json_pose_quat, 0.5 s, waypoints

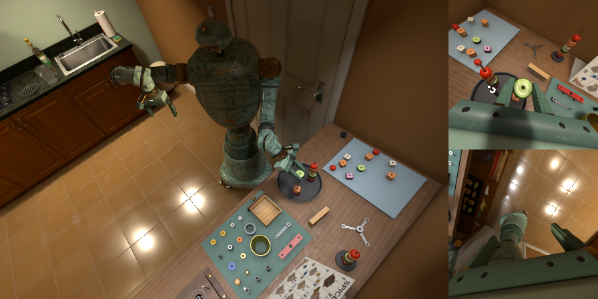R 365 -240 1280, 0 0 -100, 0 -100 0, 110. L 531 384 1070, 25 66 -71, 94 -35 1, 36. Base. Camera 1042 301 1980, -55 -24 -80, -16 97 -19
{"right": {"position": [0.365, -0.240, 1.280], "rotation": [0.001, -1.000, 0.000, 0.002], "gripper": 0.110}, "left": {"position": [0.531, 0.384, 1.070], "rotation": [0.214, -0.759, -0.529, -0.313], "gripper": 0.036}, "base": [0.000, 0.000, 0.000]}

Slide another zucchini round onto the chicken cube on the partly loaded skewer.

{"left": {"position": [0.531, 0.383, 0.997], "gripper": 0.034}}
